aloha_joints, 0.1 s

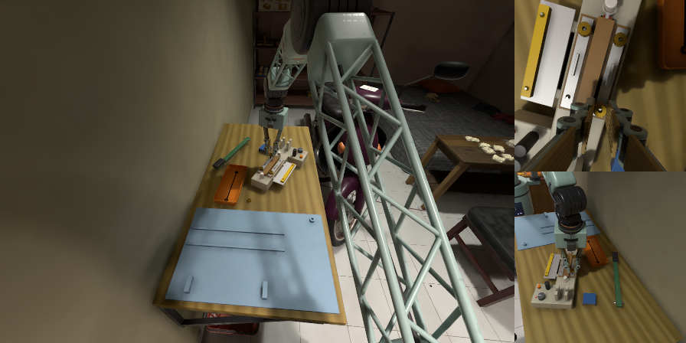R joints -13 52 78 0 50 -150, 936 217 105, 0 0 -100, 29 96 0, 19. Torso joints 145. Camera 63 217 760, 73 6 -68, 9 -100 0
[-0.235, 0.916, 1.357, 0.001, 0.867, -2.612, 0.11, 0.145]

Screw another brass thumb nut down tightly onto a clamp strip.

[-0.235, 0.922, 1.359, 0.001, 0.858, -2.611, 0.00, 0.145]
